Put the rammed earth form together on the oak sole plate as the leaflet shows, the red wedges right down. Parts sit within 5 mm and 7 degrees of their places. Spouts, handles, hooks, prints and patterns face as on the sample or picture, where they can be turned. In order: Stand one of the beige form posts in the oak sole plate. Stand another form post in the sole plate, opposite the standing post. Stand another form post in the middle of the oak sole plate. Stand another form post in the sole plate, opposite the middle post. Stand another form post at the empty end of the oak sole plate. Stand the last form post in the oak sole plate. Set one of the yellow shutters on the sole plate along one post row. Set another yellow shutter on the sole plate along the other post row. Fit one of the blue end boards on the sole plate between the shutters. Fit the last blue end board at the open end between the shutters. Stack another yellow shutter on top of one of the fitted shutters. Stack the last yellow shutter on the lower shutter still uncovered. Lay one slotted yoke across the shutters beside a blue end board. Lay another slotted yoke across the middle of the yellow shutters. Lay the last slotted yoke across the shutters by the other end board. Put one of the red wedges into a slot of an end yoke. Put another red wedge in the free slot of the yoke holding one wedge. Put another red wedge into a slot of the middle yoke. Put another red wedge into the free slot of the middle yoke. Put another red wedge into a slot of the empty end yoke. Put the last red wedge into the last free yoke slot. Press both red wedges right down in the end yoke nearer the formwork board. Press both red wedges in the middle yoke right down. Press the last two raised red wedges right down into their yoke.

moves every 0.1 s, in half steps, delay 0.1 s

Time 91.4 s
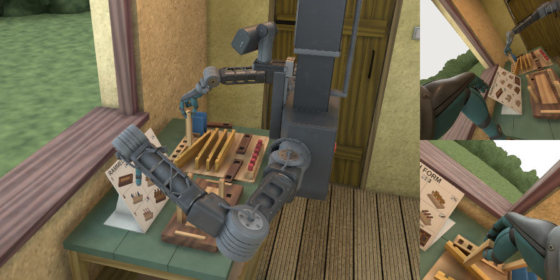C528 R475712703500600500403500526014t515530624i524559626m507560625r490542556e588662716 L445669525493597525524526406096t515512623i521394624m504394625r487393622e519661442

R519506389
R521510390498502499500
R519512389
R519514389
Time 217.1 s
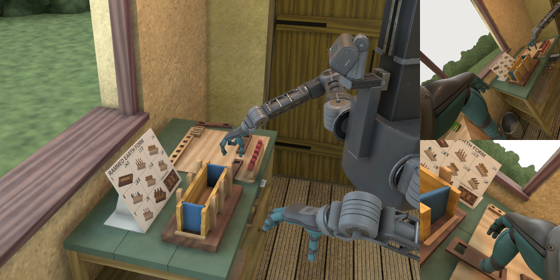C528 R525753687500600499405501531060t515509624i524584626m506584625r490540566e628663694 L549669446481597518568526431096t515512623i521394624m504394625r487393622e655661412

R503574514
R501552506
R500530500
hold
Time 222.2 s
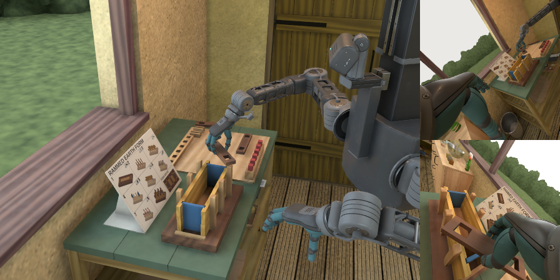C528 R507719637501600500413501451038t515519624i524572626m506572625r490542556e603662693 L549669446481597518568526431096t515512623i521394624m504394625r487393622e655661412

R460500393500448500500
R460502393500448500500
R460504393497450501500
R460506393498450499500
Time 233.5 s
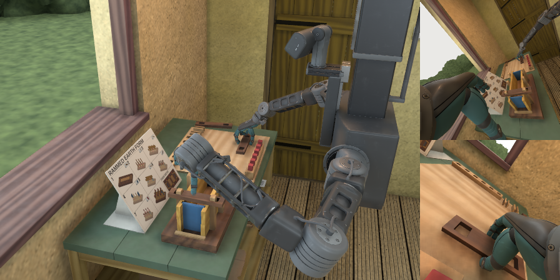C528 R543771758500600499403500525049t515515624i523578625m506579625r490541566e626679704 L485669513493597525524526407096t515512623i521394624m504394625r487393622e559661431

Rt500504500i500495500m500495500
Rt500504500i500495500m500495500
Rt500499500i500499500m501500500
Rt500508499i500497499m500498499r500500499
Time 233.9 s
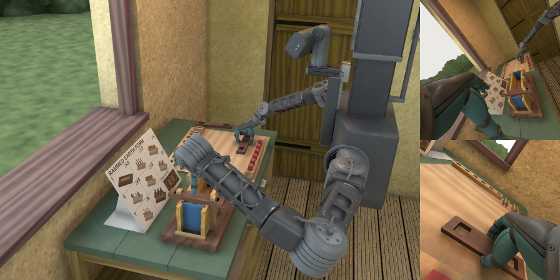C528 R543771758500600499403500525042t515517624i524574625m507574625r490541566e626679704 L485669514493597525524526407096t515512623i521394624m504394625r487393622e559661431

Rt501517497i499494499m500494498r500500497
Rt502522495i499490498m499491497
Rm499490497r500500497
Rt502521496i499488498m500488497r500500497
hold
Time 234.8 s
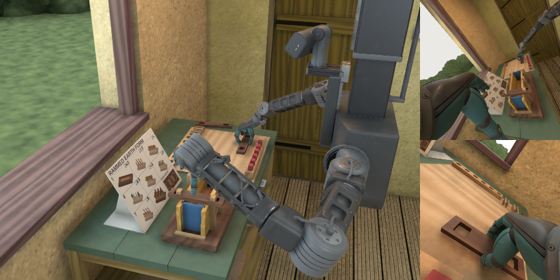C528 R543771758500600499403500525038t515520624i524573625m507573625r490541559e627679704 L485669513493597525524526407096t515512623i521394624m504394625r487393622e559661431

R494438487500498500500
R489418469500492500500r500501498
R481412448500486500500
R476420430500478500500
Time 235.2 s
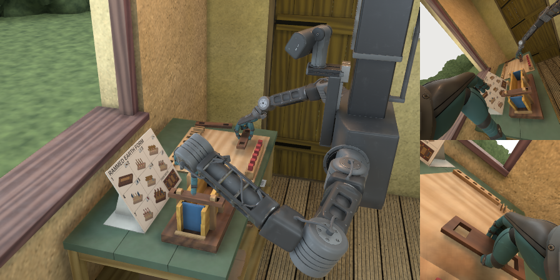C528 R541755752500600499402500520038t515520624i524573625m507573625r490542556e635672705 L485669514493597525524526407096t515512623i521394624m504394625r487393622e559661431

R472430418500472500500
R469438411500468500500
R467446407497466501500
R468454403498466499500
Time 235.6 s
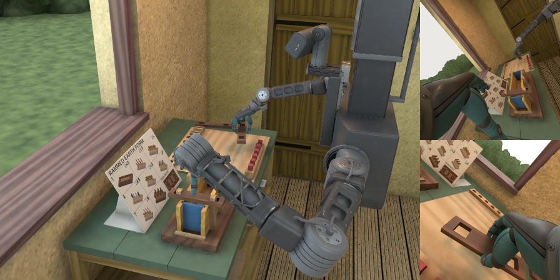C528 R536743736500600500400500501038t515520624i524573625m507573625r490543556e639668704 L485669513493597525524526407096t515512623i521394624m504394625r487393622e559661431

R467460400498466499500
R465462399500466500500
R464466398499466502500
R464468398499466502500
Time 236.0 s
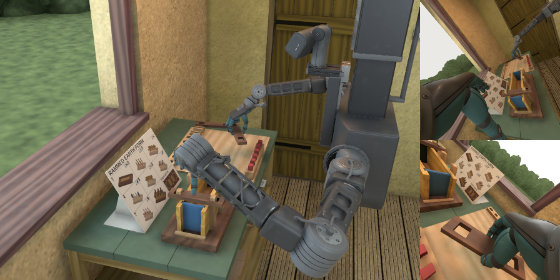C528 R529734714500600500403500476038t515520624i524573625m507573625r490543556e637668705 L485669513493597525524526407096t515512623i521394624m504394625r487393622e559661431

R465474396498464499500e467500507
R465476396498466499500
R463476395500466500500
R464480393500466500500
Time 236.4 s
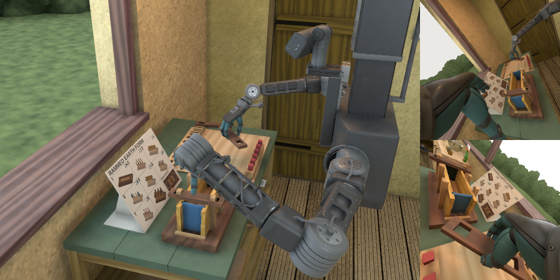C528 R522728692500600500412500453038t515520624i524573625m507573625r490543556e629668705 L485669514493597525524526407096t515512623i521394624m504394625r487393622e559661431

R464482393500466500500
R463484395498466499500
R463486395498466499500e431504493
R464486393499466502500e428504489
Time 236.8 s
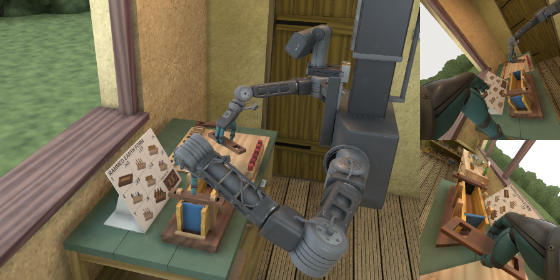C528 R514725667501600500429500430038t515520624i524573625m507573625r490543556e616670704 L485669514493597525524526407096t515512623i521394624m504394625r487393622e559661431

R464488393499466502500e426504486
R464490393500466500500e420508480
R464492393500466500500e415506473
R462492392500466500500
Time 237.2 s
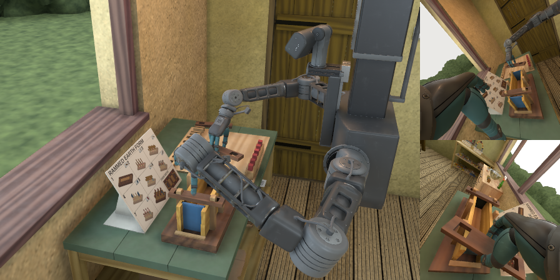C528 R507722647500600500446500416038t515520624i524573625m507573625r490543556e599671700 L485669514493597525524526407096t515512623i521394624m504394625r487393622e559661431

R464496393500468500500t503522495m499490497r500501500
R464496393499470502500
R465502399499478502500e425506454
R469504408500486500500e432500454
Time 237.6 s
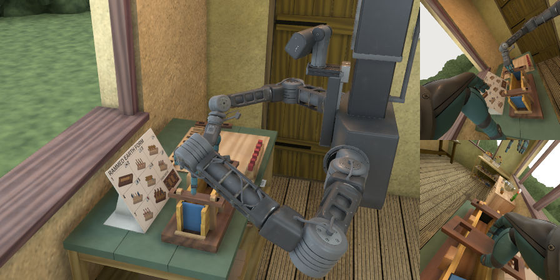C528 R500722624500600500467500406038t516520624i524573625m506573625r490543556e582673691 L485669513493597525524526407096t515512623i521394624m504394625r487393622e559661431

R476506427500492500500e448498462
R482508450e467502474
R491506473e484506485
Re494506494
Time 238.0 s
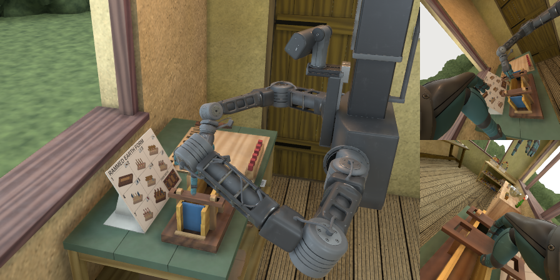C528 R496723610500600500472500404038t516520624i523573626m506573625r490543556e574674684 L485669513493597525524526407096t515512623i521394624m504394625r487393622e559661431

R499500497
Rt501522495
hold
R500498500500498500500
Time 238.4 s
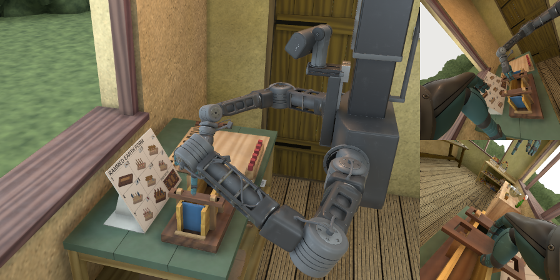C528 R495724610500600500472500404038t516520624i523573626m506573625r490543556e574674684 L485669514493597525524526407096t515512623i521394624m504394625r487393622e559661431

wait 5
R500500500
hold
hold
R501512498501500498500
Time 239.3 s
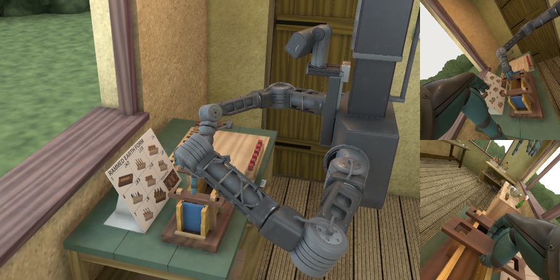C528 R495724610500600500472500404038t516520624i523573626m506573625r490543556e573674684 L485669514493597525524526407096t515512623i521394624m504394625r487393622e559661431

R499524497
R498528499
R500524500t500522495
R499524502
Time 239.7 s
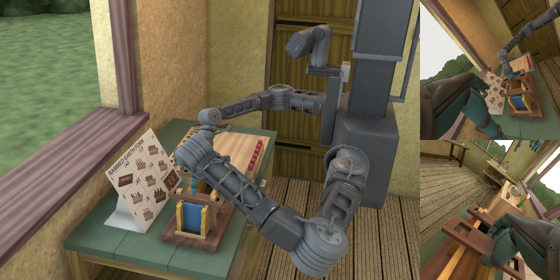C528 R495729609501600501472501404038t515520624i523573625m506573625r490543556e573676683 L485669513493597525524526407096t515512623i521394624m504394625r487393622e559661431

R500530500
R500530500
R500524500
R500514500
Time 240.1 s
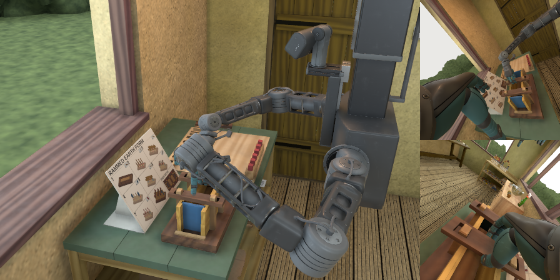C528 R495734609501600500472501404038t515520624i523573625m506573625r490543556e573679683 L485669513493597525524526407096t515512623i521394624m504394625r487393622e559661431

Re498498499
hold
hold
hold
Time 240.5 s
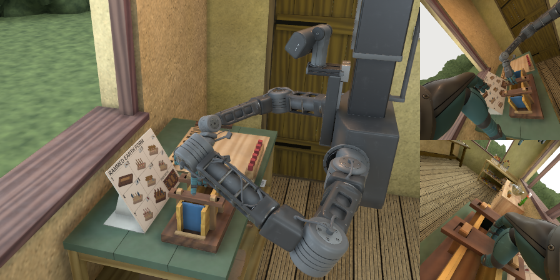C528 R495735609501600500472501404038t515520624i523573625m506573625r490543556e573679683 L485669514493597525524526407096t515512623i521394624m504394625r487393622e559661431

R500502500501500498500t501511498i500494499m500495499
Rt501500500i500499500m500499500
Rt500498500i500502500m500502500
R502502501t500497500i500505500m500504500
Rt500491500i500511500m500511500r500499502
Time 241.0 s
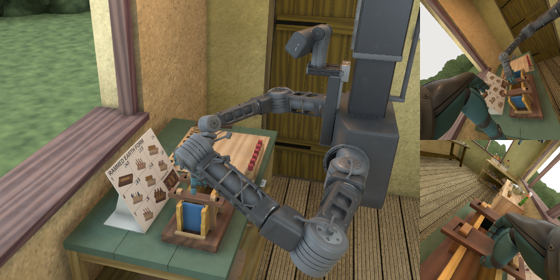C528 R495735609502600501472501404044t515517624i524575626m506575625r490543556e573679683 L485669514493597525524526407096t515512623i521394624m504394625r487393622e559661431

Rr500499505
Rt500495500m500506500r500499505
Ri500501500m500501500r500499505
R500488500r500499505
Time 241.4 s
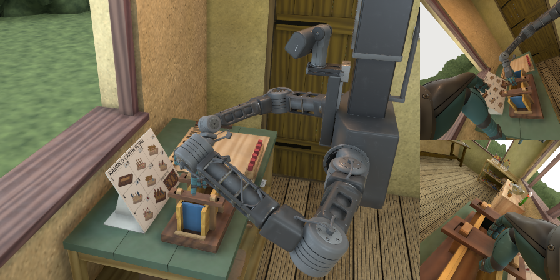C528 R496735610502600501472501404060t515509624i524584626m506584625r490542561e573679683 L485669513493597525524526407096t515512623i521394624m504394625r487393622e559661431

R501466503r500499504
R509454520500502500500r500499503
R525454550500506500500e540478538
R540466578500512500500e565476554
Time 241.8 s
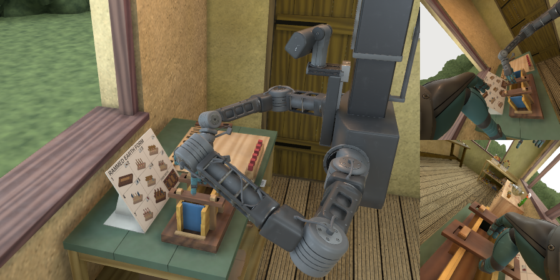C528 R497728612501600501471501404060t515509624i524584626m506584625r490541566e577675687 L485669513493597525524526407096t515512623i521394624m504394625r487393622e559661431

R549476594500520500500e585482560
R550486599499530502500e598484558
R552494600499540502500
R554498601500546500500
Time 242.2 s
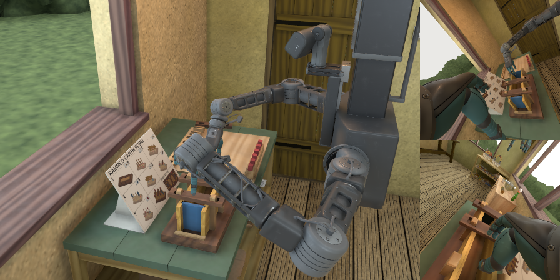C528 R508724635500600500451500413060t515509624i524584626m506584625r490540566e597672699 L485669513493597525524526407096t515512623i521394624m504394625r487393622e559661431

R554500601499550502500
R552502600499552502500
R554504601499552502500
R553506603501552503500
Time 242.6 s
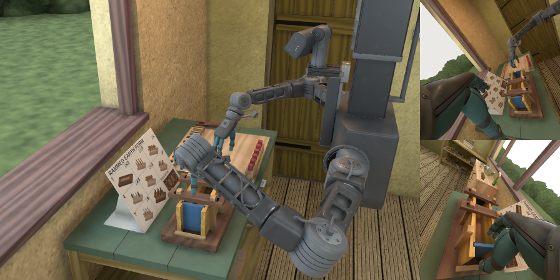C528 R517724653499600499425499433060t515509624i524584626m506584625r490540566e621669705 L485669513493596525524526407096t515512623i521394624m504394625r487393622e559661431

R554508601501552503500
R552508600499550502500
R552508600499550502500
R552510600499552502500
